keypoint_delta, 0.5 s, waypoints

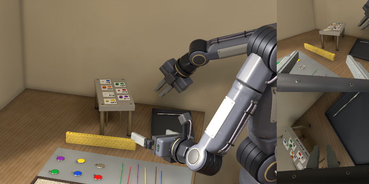R 114 626 1510, -49 79 36, 65 61 -45, 15. L 76 620 1163, -53 17 83, 85 15 51, 110. Camera 760, 2 39 92, 100 -6 0

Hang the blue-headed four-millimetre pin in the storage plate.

R529514562525530470501510439 L500500500500500500500500500
